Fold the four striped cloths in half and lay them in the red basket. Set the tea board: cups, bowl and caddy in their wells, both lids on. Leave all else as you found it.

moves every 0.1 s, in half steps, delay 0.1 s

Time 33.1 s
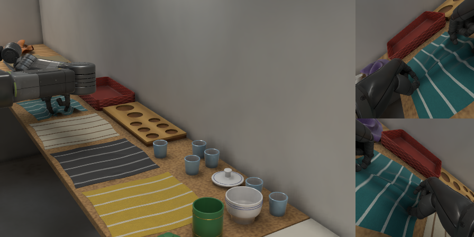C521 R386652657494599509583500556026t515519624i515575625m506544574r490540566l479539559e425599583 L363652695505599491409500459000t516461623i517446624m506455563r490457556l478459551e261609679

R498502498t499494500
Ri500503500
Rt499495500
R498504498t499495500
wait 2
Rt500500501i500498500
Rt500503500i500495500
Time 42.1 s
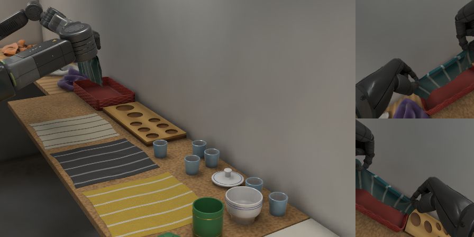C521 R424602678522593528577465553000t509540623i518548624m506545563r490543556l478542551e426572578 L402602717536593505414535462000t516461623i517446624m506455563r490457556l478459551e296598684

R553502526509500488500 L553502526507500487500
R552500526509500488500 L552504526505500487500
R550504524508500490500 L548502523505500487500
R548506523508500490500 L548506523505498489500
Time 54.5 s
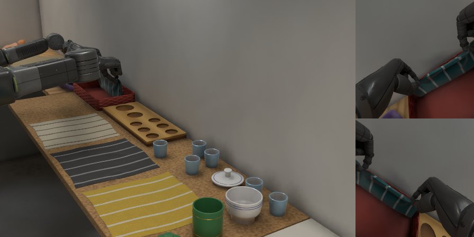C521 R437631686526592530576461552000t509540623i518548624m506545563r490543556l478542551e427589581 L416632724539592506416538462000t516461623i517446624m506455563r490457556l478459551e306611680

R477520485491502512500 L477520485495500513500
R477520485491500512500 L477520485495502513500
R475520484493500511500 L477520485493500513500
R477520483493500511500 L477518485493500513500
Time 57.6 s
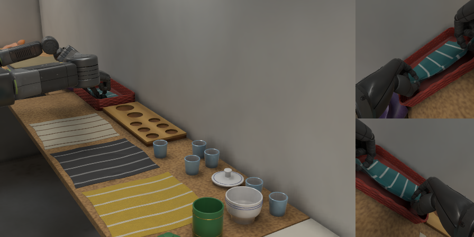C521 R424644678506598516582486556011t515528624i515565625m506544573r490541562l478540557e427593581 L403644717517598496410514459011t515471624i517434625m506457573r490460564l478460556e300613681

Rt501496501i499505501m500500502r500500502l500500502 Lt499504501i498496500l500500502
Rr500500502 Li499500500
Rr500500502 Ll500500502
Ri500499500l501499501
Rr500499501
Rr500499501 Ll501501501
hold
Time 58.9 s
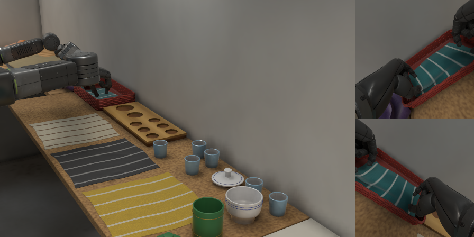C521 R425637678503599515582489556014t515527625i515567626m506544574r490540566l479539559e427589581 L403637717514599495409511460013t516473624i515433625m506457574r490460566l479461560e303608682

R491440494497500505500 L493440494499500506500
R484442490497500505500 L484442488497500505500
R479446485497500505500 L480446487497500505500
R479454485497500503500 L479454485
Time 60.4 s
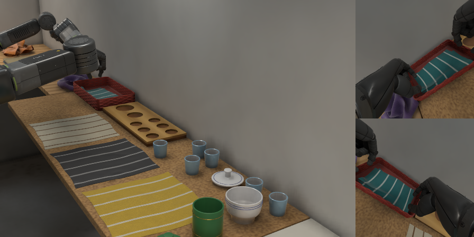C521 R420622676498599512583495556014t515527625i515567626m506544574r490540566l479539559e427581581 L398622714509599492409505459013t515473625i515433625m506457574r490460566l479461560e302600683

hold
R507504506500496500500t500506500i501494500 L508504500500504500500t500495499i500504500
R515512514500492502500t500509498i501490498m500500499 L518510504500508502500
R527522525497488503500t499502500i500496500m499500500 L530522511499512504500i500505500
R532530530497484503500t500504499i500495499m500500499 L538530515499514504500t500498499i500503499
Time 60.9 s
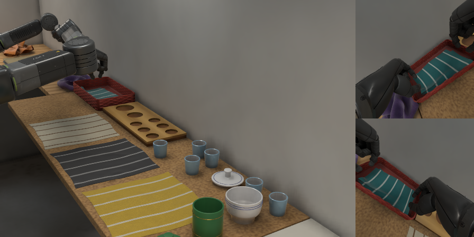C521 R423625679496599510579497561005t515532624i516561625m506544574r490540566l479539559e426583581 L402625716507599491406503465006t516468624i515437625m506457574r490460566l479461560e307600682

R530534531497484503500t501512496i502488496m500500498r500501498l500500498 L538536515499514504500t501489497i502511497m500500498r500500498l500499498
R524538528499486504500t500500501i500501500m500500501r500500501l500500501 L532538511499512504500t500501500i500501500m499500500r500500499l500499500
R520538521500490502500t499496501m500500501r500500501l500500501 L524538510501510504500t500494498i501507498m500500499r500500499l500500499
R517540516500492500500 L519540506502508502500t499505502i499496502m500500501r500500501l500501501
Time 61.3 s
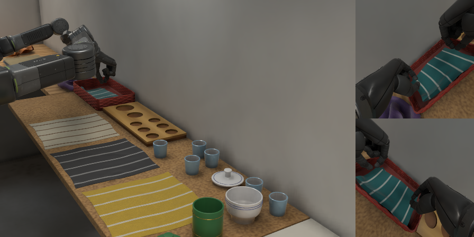C521 R428633685493599508574500568003t515534624i516560625m506544574r490540566l479539560e424588584 L408633719503599490404500473000t516463622i517444624m506457573r490460565l479461559e318600678

R510544508 L513544505t500498500i500502500r499500500
R505546503 L507546504t500491498i501509497m500500497r500500497l500499498
R502550500 L504550501t499503501i499497501m500500501r500500501l501500500
R502548500 L502548500t499506502i499493502
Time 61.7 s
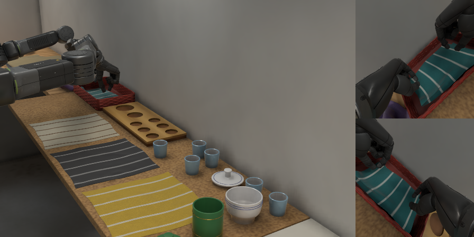C521 R429643686493600507573500569005t515533624i516561625m506544574r490540566l479539560e422592586 L410643720503599490404500474000t515463623i516444625m506457573r490460565l479461559e321603676

R500542498 L500542498r500500502l500500501
R500532498 L499530496l500500501
R501516496 L499516496
hold
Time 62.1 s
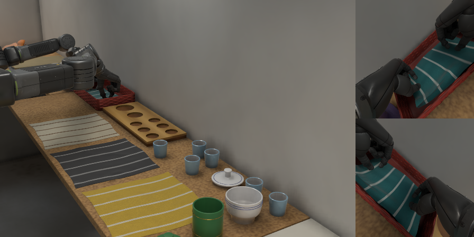C521 R429649686494599508573499569005t515533624i516561625m506544574r490540566l479539560e422596586 L410649720503599490404500474005t515467625i516439626m506457575r490460566l479461560e321607676

hold
R498498498
R498498498
hold
R501498496 L499498496
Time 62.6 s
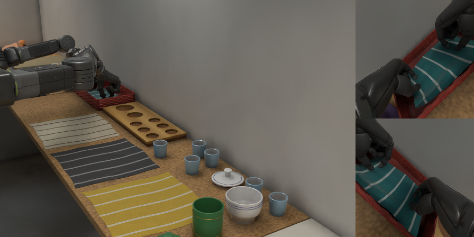C521 R429649686494599508573499569005t515533624i516561625m506544574r490540566l479539560e422596586 L410649720503599490404500474005t515468625i516439626m506457575r490460566l479461560e322607676

R501500496
L499500496
R498502498
L499500496
R498500498 L499500496
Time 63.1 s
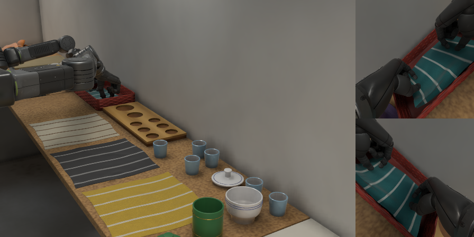C521 R429650687494599508573499569005t515533624i516561625m506544574r490540566l479539560e422597586 L410649720503599490404500474005t515468625i516439626m506457575r490460566l479461560e321607676

R501500496
R499502496 L498500498
hold
R498500498 L501500496
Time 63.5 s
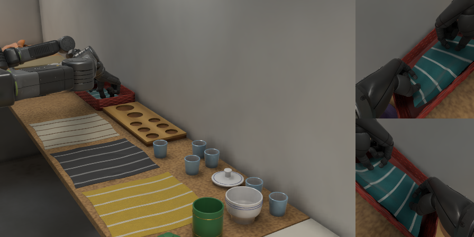C521 R429650686494599508573499569005t515533624i516561625m506544574r490540566l479539560e422597586 L410650720503599490404500474005t515468625i516439626m506457575r490460566l479461560e321608676

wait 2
Lt501500500
Rt501500500
Rt501500501
R497498493 L501498496
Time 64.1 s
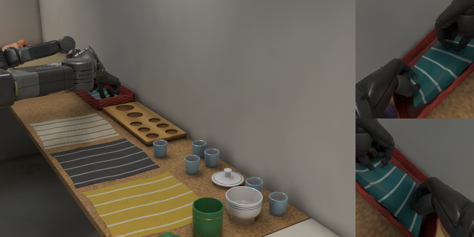C521 R429650686494599508573499569005t515533624i516561625m506544574r490540566l479539560e422597586 L410650720503599490404500474005t515467625i516439626m506457575r490460566l479461560e322608675

R494500488 L503500495
R493500486t501499500 L506498493
R493500486 L508498494
R492500488t500497500 L508498494
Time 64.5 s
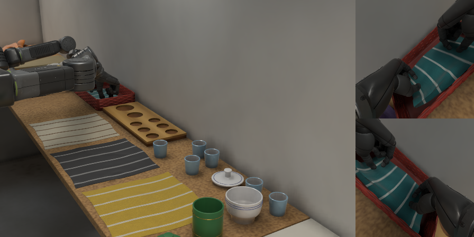C521 R428650684493599508573499568004t516534624i516561625m506544574r490540566l479539560e423597585 L412650719503599490404500474005t515468625i516439625m506457575r490460566l479461560e323607675

R495500487 L507498495
R493500486 L507498495
R493500486t499498501 L508498494t500500499i499499500
R492500488 L506498493
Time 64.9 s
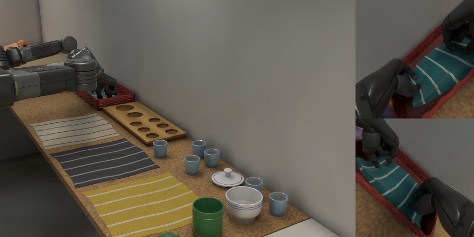C521 R427650683494599508573499568005t516533624i516561625m506544574r490540566l479539560e425597583 L413650719503599490404500474004t515468624i516439625m506457575r490460566l479461560e325607674

R493500486 L505498495
Rt498497500 L503498497
Lt500501500i499500500
Lt501496500i501505499m500500498r500500499l500500499
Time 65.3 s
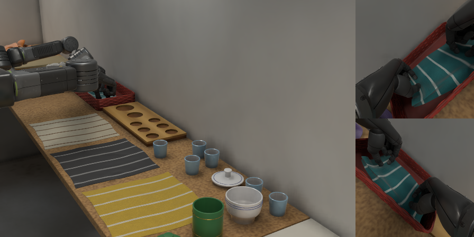C521 R426650681493599508573499568005t516533624i516561625m506544574r490540566l479539560e426596582 L414650719503599490404500474005t515468624i516440625m506457575r490460566l479461560e326607674

Rt498497501 Lt501492498i502509497m500500497r500500497l501500497
Ri499501500 Lm500500497
Lt500497499i500503499m500500497r500500497l501500497
Lt499506502i498491503m500500502r500500502l500500502
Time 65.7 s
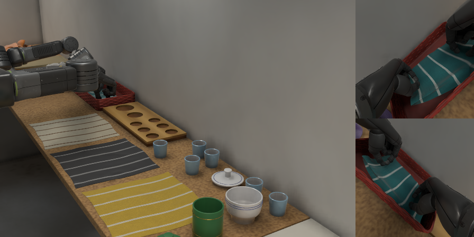C521 R426650681493599508573499568005t515533625i515561625m506544574r490540566l479539560e426596582 L414650719503599490404500474000t516462622i517447623m506457571r490460563l479461556e326607674

Lm500500502r500500502l500500502
Lm500500502r500500502
Ri500500501 Lt500503501m500500501r500500501l500500501
Ri500500501 Li500497501
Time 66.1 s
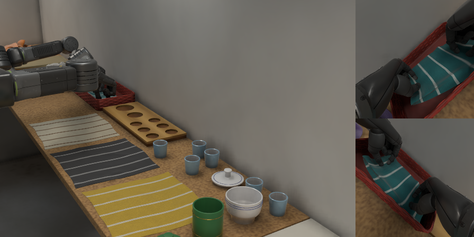C521 R426650681493599508573499568005t515532625i515561626m506544574r490540566l479539560e426596582 L414650719503599490404500474003t515467624i516441625m506457573r490460565l479461559e326607674

Rt499497500i500501500 Li500497500
R502502500t499495500i500503499 L498498498t500504500i499495500
R505500507 L496500499t500505500i499494500
R508500512i499504500 L493500503
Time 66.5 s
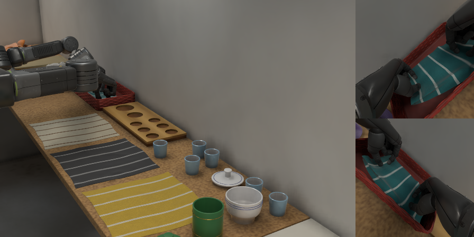C521 R426650682493599508573499568009t514530624i516562625m506544574r490540566l479539560e425596583 L414650719503599490404500474007t515469624i515437625m506457574r490460566l479461559e326607674

R509500512t499497500i499502500 L493500505
R509500512t501502500i500499500 L493500505i499496500
R508500512t502509498i501495499m500500498r500500498l500500499 L493500503t500497499i500502499
R509500514t502514497i502491498m500500497r500500497l501500497 L493500503t500492498i501508498m500500497r500499498l500499498
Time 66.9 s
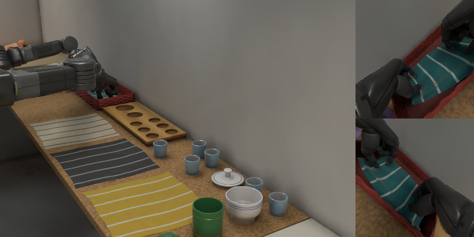C521 R428650685493599507573500569008t515530624i516562625m506544574r490540566l479539560e423597585 L413650720503599490404500474008t516469624i515436625m506457574r490460566l479461559e325606674

R509500514t501513496i501490497m500500497r500500497 L493500505t500486496i502514496r500500497l501500497
R507498514t500507498i500495498m500500497r500500497l501501497 L493500503t501482494i503517494m500500497r500500497l501500497
R508496512t500501500i499500500m500500497r500500497 L493498503t501489496i502511496m500500497r500500497l501499498
R506496508t500498501i500503501m500500497r500500497l500500498 Lt499512504i498489504m500500499r500500499l500500499
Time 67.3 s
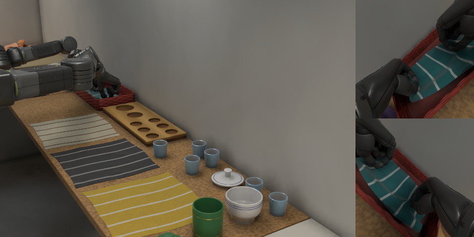C521 R430651688493600507573500569000t516540622i517555623m506544570r490540562l479540556e420597587 L412651721503599490404500474000t516457620i517448621m507456570r490460562l479461556e325606674

Rt500497502i499504502m500500497r500500497l500500498 Lm500501503r500499503l500500502
Rt500496501r500501498l500501498 Lt499512503m500500505l500500502
Rm499500500r499501500l500501500 Lt500509502i499493502m500500502r500500502l500500502
Rt500499501m500500502r499501502l500500502 Lt500508501m500499502r500501502l500500502
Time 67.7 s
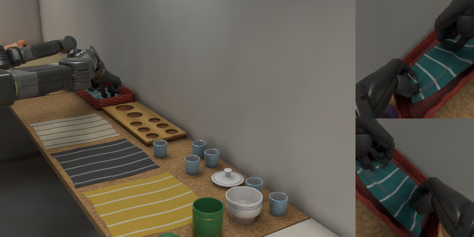C521 R430650689493599508573499569000t515536623i516558625m506544567r490541559l479541554e419597588 L411650722503599490404500474005t515468624i516439625m507457573r490459565l479460558e325606674

Rt500499501m500500503r500500503 Lt500507501i499495501
Ri500502501m500500503r500500503l500499502 Li499495501
Rl501499502
R499496496m500500502r500500502 L498498498t499503501
R499484496 L498486498
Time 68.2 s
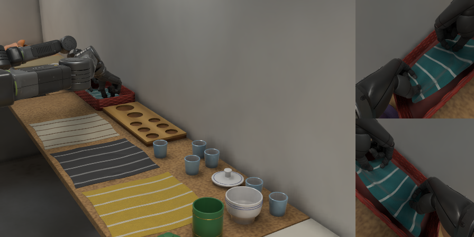C521 R430650689494599508573499569001t515536624i516559625m506544571r490541563l479539557e419597588 L411650722503599490404500474010t515472624i515437626m507456575r490460566l479461559e325606674

R501468496500500502500m500500502l500500501 L498472498t499501501
R501450496t500498500m500500502r500500502l500500502 L498452498500500500500t500499500i500499500
R499440494t499495500i499503500m500500502 L497440497t500496499i500502499
R500440492 L497438495i500503499
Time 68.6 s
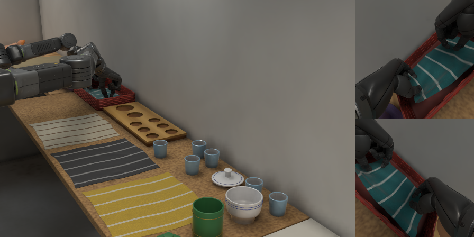C521 R430644688493599507573500568003t515534624i516560626m506544573r490541565l479539559e420593588 L411644722503599490404500474013t514473625i515434626m507456575r490460566l479461559e325603675

R498444489t500497500 L495444493
R495448485500502500500 L494446490500498500500i500501500
R493448478500506500500i500501500 L489450483500494500500
R489452467500510500500 L483452476500492500500
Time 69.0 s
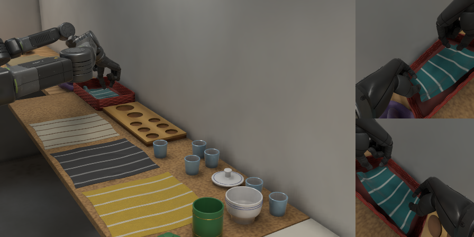C521 R430634687493599508573500568008t515531624i515562625m506544574r490541566l479539559e422587586 L410634721503599490404500473009t515470624i515437625m507456575r490460566l479461559e323599676

R483454455500512500500 L476454468500488502500
R479460448500514500500 L472458463500486500500
R479462446500516500500 L470462460500484500500e449498519
R482472453500514502500 L471472465500486500500
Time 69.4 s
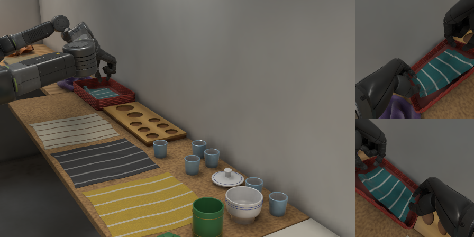C521 R426625677494599509580499560008t515531624i515563625m506544574r490541566l479539559e427582580 L405625715504600491407500463008t515470624i515437625m507456575r490460566l479461559e313600680

R486480464500510502500 L479480473498490500500
R492490480 L489490483
hold
hold
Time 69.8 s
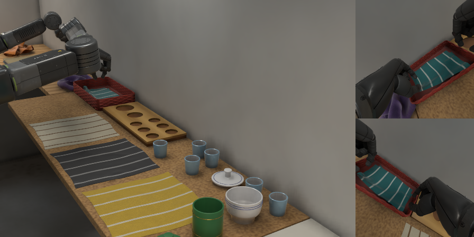C521 R424622673494599509583500556008t515531624i515563625m506544574r490541566l479539559e429580578 L402622711505599490409500459008t515470624i515437625m507456575r490460566l479461559e308600682

hold
R496498481t500498500i500502500 L496496481t501501500i500498500
R492498461t500493500i500507500 L492496461t501507500i500493500
R490498436t500488500i500513500 L487498438t500512500i500488500
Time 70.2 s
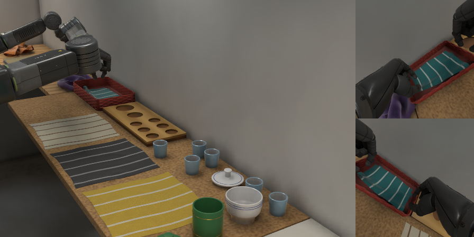C521 R424622671494599509583500556010t515530624i515564625m506544574r490541566l479539559e431580575 L402622710505599490409500459010t515470624i515436625m507456575r490460566l479461559e307600682

R487498421t500484500i499516500 L487498421t500516500i500484500
R487500413t500484500i499516500 L487498413t500516500i500484500
R486500415i500510500 L487500413500500502500i500490500
R486502415 L488502415
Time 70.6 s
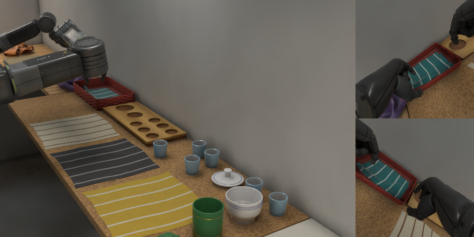C521 R421622657494599509583500556037t515512624i515583626m506544574r490541566l479539559e438580564 L400622695505599491409500459037t515489624i515417626m507456575r490460566l479461559e302603683

R488504415498500500500 L490502416
R490504416 L492502416
R492504416 L492502418e500500500
R494504417 L494502419
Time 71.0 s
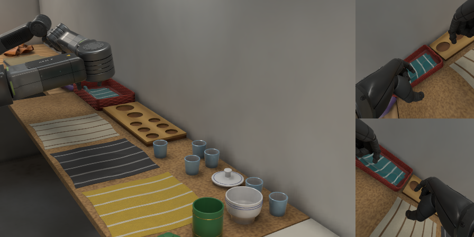C521 R419623641495599509583499556041t515508624i515585626m506544574r490541566l479539559e444580553 L398623679504599490409500459042t515492624i515415626m507456575r490460566l479461559e301605683

R494506419 L494502419
R496508419 L496508417
R497512421 L498512420
R499518422 L499518422
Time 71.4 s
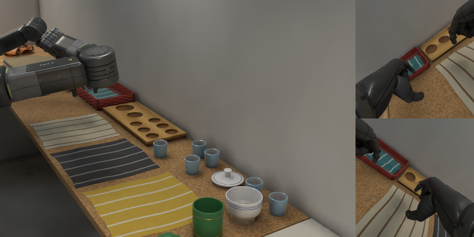C521 R419625623494599509583499556042t515508624i515585626m506544574r490541566l479539559e447581540 L397625661504599490409500459042t515492624i515415626m507456575r490460566l479461559e303605682

R501524422 L501522422
R501532422 L501530422
R503536423 L503536423
R505540425 L505542425
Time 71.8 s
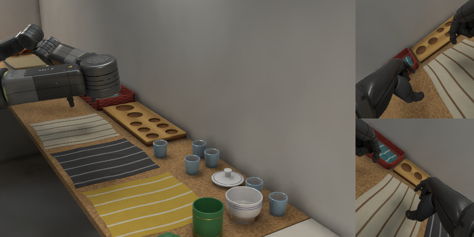C521 R419630610494599509583500556042t515508624i515585626m506544574r490541566l479539559e449585526 L397630648504599490409500459042t515492624i515415626m507456575r490460566l479461559e309609680

R506542428 L506542428
R505536440 L505536440
R504528456 L504526454
R499514477 L501514478
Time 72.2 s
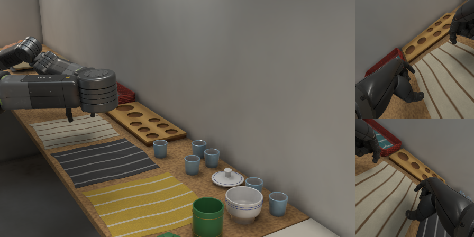C521 R420638597494599509583500556042t515508624i515585626m506544574r490541566l479539559e448590513 L399638635504599490409500459042t515492624i515415626m507456575r490460566l479461559e315614677

L498506491
R498498500
hold
hold
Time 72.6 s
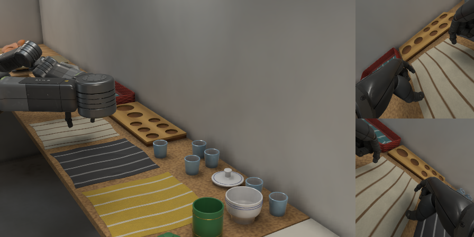C521 R421639595494599509583500556042t515508624i515585626m506544574r490541566l479539559e448590512 L399639633504599490409499459042t515492624i515415626m507456575r490460566l479461559e316615676

hold
hold
R496498501 L495498503
hold
hold
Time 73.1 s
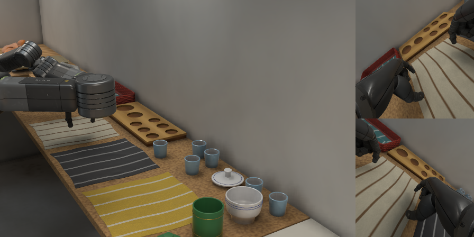C521 R420640595494599509583500556042t515508624i515585626m506544574r490541566l479539559e448590512 L399639634504599490409499459042t515492624i515415626m507456575r490460566l479461559e315615676

R498498502 L498498502
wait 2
R497520497 L500520500
R497542497500500502500 L502544500e493518496
R497556495 L502560498e489526495
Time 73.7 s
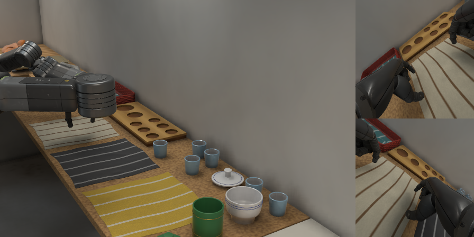C521 R420643595494599508583500556042t515508624i515585626m506544574r490541566l479539559e448592512 L399643634504599490409499459042t515492624i515415626m507456575r490460566l479461559e314616676

R498552498 L502554500
R497534497 L500534500
hold
R496498501500500500500
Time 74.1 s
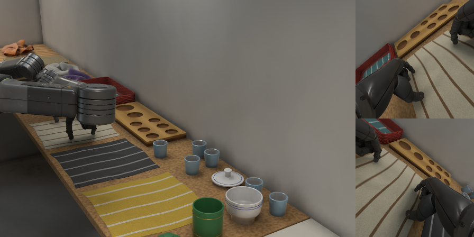C521 R420651595493599508583501556042t515508624i515585626m506544574r490541566l479539559e448596512 L400651634504599490409499459042t515492624i515415626m507456575r490460566l479461559e313620675

hold
hold
R500498500 L498500500
R498502500 L498502500
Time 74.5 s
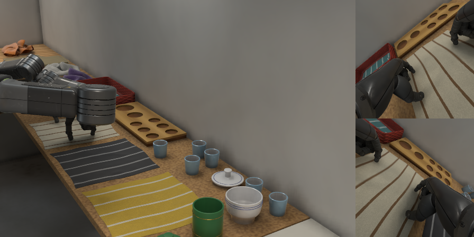C521 R420651595493599508583501556042t515508624i515585626m506544574r490541566l479539559e448596512 L400651634504599490409499459042t515492624i515415626m507456575r490460566l479461559e313620675

R498504500 L498506500
R498506500 L498506500
R498506500 L498508498
R498508500
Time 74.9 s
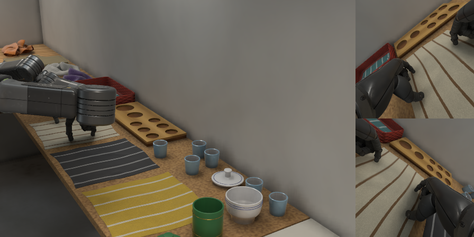C521 R420652595493599509583501556041t515508624i515585625m506544574r490541566l479539559e448596512 L400652634504599490409500459042t515492624i515415625m507456575r490460566l479461559e313620675

L498506500i500499500
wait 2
Ri500501500
hold
Rt501500501
hold
R498506500t501504500i500497500 Lt500497500i500502500
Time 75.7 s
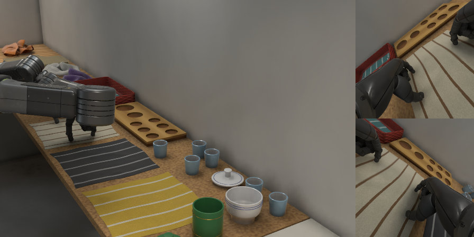C521 R420652595493599509583501556042t515508625i515585625m506544574r490541566l479539559e448596512 L400652634504599490409500459042t515492624i515415625m507456575r490460566l479461559e313621675

Ri500495500 Lt500495500i500505500
hold
R496504499t500504500i500494500 Li500505500
Rt500504500
L496504499t500499500
R497506497t500504500i501499500 Lt501496500i501504500
